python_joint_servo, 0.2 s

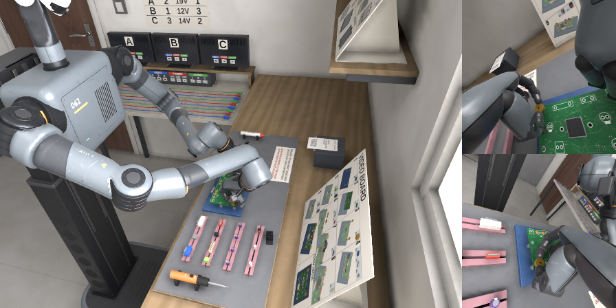R joints 63 16 -67 60 103 -83 -95, 512 42 842, -1 0 -100, -80 60 0, 4, tips 15 31 107, 25 59 109, 6 44 69, -13 41 61. L joints 10 39 -44 112 -1 -78 72, 516 188 843, 0 1 -100, -95 -32 -1, 4, tips 16 -31 107, 25 -60 109, 6 -44 69, -13 -40 61. Torso joints 712. Base. Camera 752 -690 1653, -24 75 -61, 96 26 -6
right.servo_j([1.098, 0.282, -1.170, 1.046, 1.791, -1.441, -1.658])
right.gripper.move(0.004)
right.move_thumb(0.015, 0.031, 0.107)
right.move_index(0.025, 0.059, 0.109)
right.move_middle(0.006, 0.044, 0.069)
right.move_ring(-0.013, 0.041, 0.061)
left.servo_j([0.171, 0.685, -0.762, 1.961, -0.018, -1.356, 1.265])
left.gripper.move(0.004)
left.move_thumb(0.016, -0.031, 0.107)
left.move_index(0.025, -0.060, 0.109)
left.move_middle(0.006, -0.044, 0.069)
left.move_ring(-0.013, -0.040, 0.061)
torso.move(0.712)
base.move(0.000, 0.000, 0.000)

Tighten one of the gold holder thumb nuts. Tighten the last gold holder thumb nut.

right.servo_j([1.026, 0.411, -1.160, 1.253, 1.741, -1.229, -1.325])
right.gripper.move(0.000)
right.move_thumb(0.020, 0.049, 0.099)
right.move_index(0.024, 0.043, 0.099)
right.move_middle(0.006, 0.044, 0.066)
right.move_ring(-0.013, 0.041, 0.059)
left.servo_j([0.173, 0.824, -0.763, 1.999, 0.147, -1.116, 1.018])
left.gripper.move(0.000)
left.move_thumb(0.020, -0.048, 0.099)
left.move_index(0.024, -0.044, 0.099)
left.move_middle(0.006, -0.044, 0.066)
left.move_ring(-0.013, -0.040, 0.059)
